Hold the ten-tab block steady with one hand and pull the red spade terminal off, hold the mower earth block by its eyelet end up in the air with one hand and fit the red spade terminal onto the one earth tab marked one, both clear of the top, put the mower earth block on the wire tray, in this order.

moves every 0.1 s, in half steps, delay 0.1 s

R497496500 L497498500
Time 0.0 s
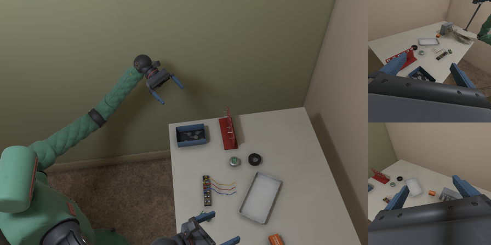C553 R509751340581536545556472422110e461833242 L463783506564536432426507433110e342855539

R497494500 L497494500
R497488500e500492500 L497488500e506492497
R496478499e500484500 L497478500e504482496
R494468500e499474499 L496470499e504474496
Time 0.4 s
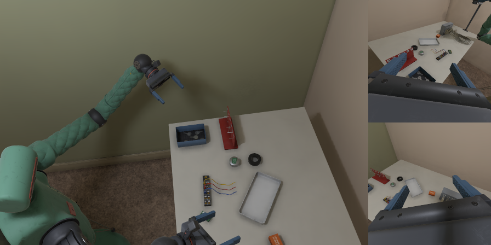C553 R510750340581536545556472422110e462832242 L463781506564536432426507433110e342854539

R494462500e499466499 L496462499e503466497
R497454500e499456499 L496454501e506458497
R497444500e501448499 L496446501e507452499
R497442500e503446497 L497444500e508452500
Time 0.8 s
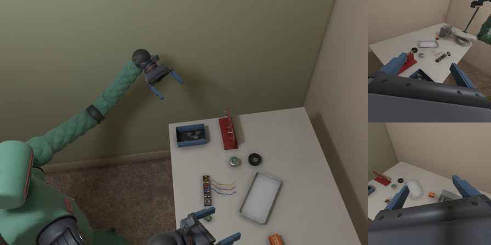C553 R509742340581536545556472422110e461824242 L463773506564536432426507433110e342847539

R497448500e500450497 L497448500e508454500
R496454501e499458499 L497454500e506460497
R496456501e499460499 L497458500e504460496
R496454499e499458499 L497454500e506458497
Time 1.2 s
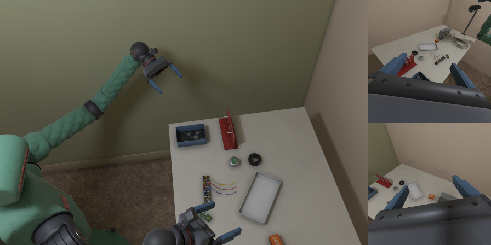C553 R509731340581536545556472422110e462814242 L463763506564536432426507433110e342837539

R496456499e499460499 L496456499e506460497
R497458500e500464500 L496460499e504464496
R496454501e500458500 L497456500e506458497
R494456500e500460500 L496456501e506460497
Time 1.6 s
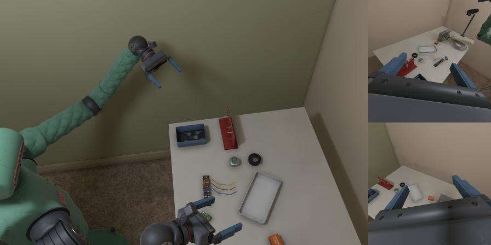C553 R510723340581536545556472422110e462805242 L463754506564536432426507433110e342828539

R496456499e499460499 L496456501e506460497
R497458500e499462499 L497458500e506462497
R497458500e499462499 L497458500e506462497
R496454501e500456500 L497456500e506460497
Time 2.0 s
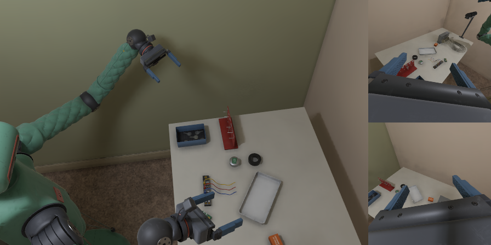C553 R509714340581536545556472422110e462797242 L463745506564536432426507433110e342819539

R494456500e500460500 L496458499e506460497
R494454500e499458499 L494454500e506460497
R497454500e499458499 L496454501e507460496
R497454500e499458499 L497454500e507458496
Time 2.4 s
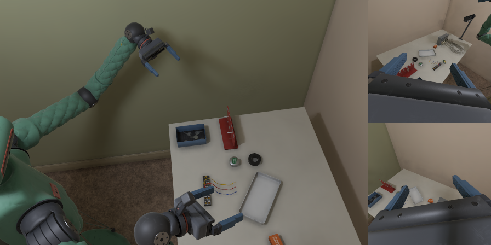C553 R509705340581536545556472422110e462788242 L463736506564536432426507433110e342811539

R497452500e499456499 L497454500e506456497
R494452500e499456499 L497454500e506456497
R494450500e500454500 L496452501e506454497
R494452500e500456500 L494452500e506456497
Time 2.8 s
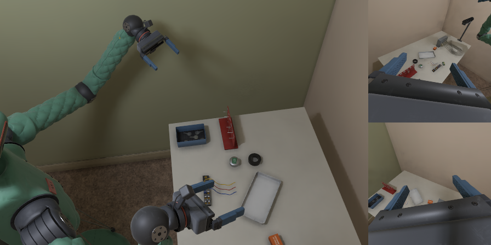C553 R509696340581536545556472422110e462778242 L463727506564536432426507433110e342801539

R497456500e499458499 L496456499e506460497
R497458500e499460499 L497458500e507460496
R497460500e499464501 L497462500e504462496
R494468500e497474503 L496470501e503470494
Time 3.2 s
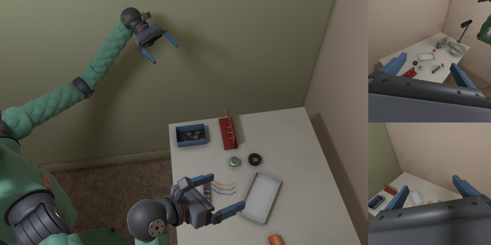C553 R510687340581536545556472422110e462769242 L463718506564536432426507433110e342792539

R494478500 L496480501e504480496
L497490500
L497494500
hold
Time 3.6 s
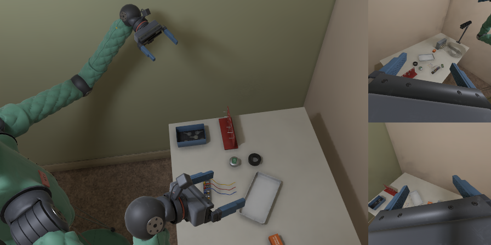C553 R509684340581536545556472422110e461766242 L463716506564536432426507433110e342788539

hold
R494494500
R494496500500500500460 L496498499500500500460
R493520510499496501460 L500516486501496501460
R492554523500490503460 L507540467501492504460
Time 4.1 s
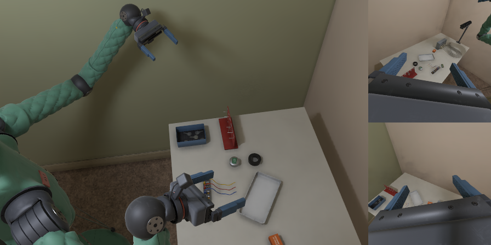C553 R509684340581537545556472422110e462766242 L463715506564536432426507433110e342788539

R492580534500486506460 L509558453501488507460
R489594540499484507472 L512568445502484510460
R488598541499482507500 L512574442503484511460
R486596540499482507500e462584516 L512574442504484510471e498536479
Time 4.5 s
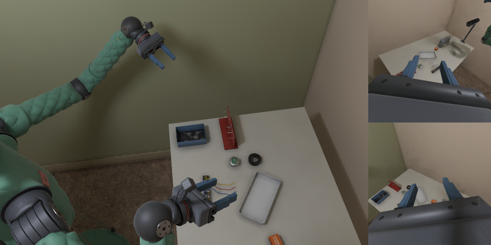C553 R508700346575540552564474428053e458780246 L465727497568540438432504427042e339794537

R488596541499482507500e459578513 L512574442504484510500
R486598540499482507500e456576513 L512572442503484508500
R486598540499482507500 L512574445502484510500
R488596541499482507500 L512572445503484511500
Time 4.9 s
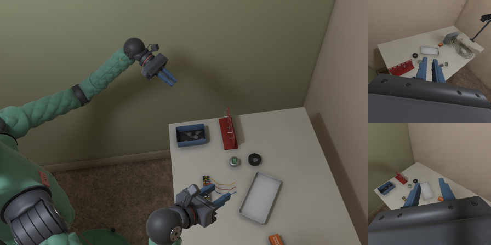C553 R506722355566544561574477437046e450798249 L469744484571547448440501420013e337801533

R488596541499482507500 L512574442504484510500
R488596538497482506500 L512572442503484508500
R488598538497482506500 L512574442502484510500
R488596538499484507500 L512572445503484511500e519534463
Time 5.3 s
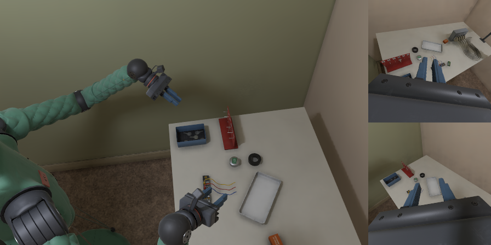C553 R505743363555548569583480448046e439813253 L472760472573553457450499413013e338808528

R488596538499484507500 L511572443504486510500e521536459
R486600540499482507500 L511576440504484510500
R488594538499482507500 L512572442504484510500
R488594538499482507500 L512572445502484510500
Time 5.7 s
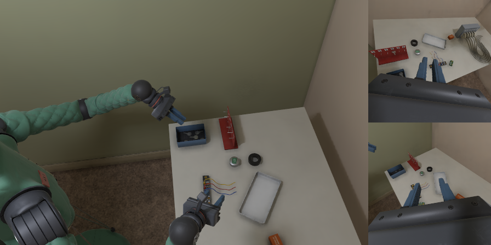C553 R503765372543551574590484459046e428823255 L475777460573560467461498408013e341815520

R486600540499482507500 L512576442502484510500
R486596537499484507500 L511574443504484510500
R486596537499482507500 L511574440504484510500
R489596537499482507500 L511570443504484510500
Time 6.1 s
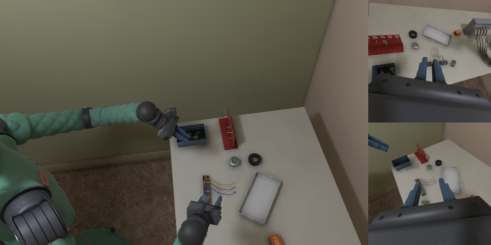C553 R501787380531554579595488471046e420829256 L479793447572566477472497404013e345822511

R488598538499482507500 L511574440503484511500
R488596538499484507500 L511572443502484510500
R486596537499484507500 L509574445503484508500
R486596537499482507500e495520523 L509574442504484510500
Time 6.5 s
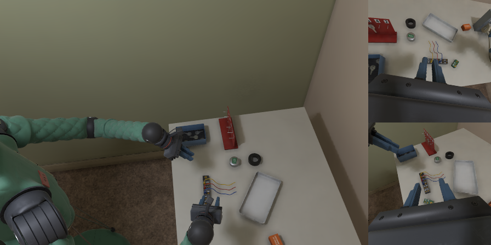C553 R499808388518556581598493483046e415832258 L482809435569572487484497401013e349829500

R488594535499482507500e499520527 L511572443504484510500
R489598537497484506500e502520530 L512574442502484510500e532502464
R491594538499486504500 L514574449503486508500e538474501
R491588538500490503500 L515570464503490506500e543458522
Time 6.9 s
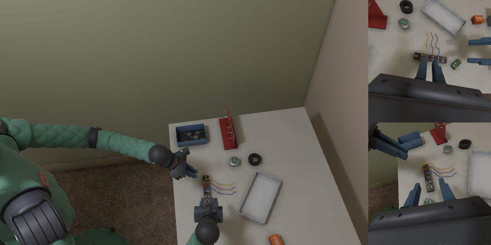C553 R497830396504557582600498496046e414837262 L485826422564577496496499400013e353833490

R493576535 L514566477501494504500e534462525
R496560527499498501500 L513554493e519478513
R499532516 L507530499e507492501
R497510506
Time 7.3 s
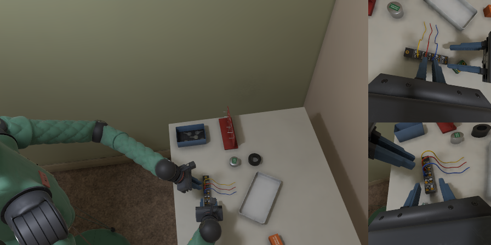C553 R496847404499557582600500501046e412841268 L488841417562579501501501400013e359826494

hold
hold
hold
hold
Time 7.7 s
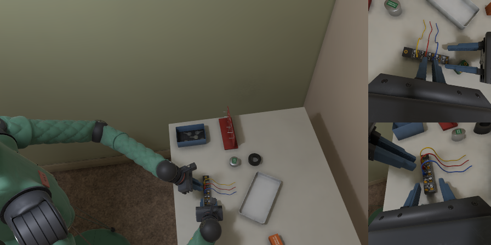C553 R496848404499557582600500501046e412841269 L489842417562579501501500400013e359826494

R497496500
R496494501 L496494501
hold
R497494500
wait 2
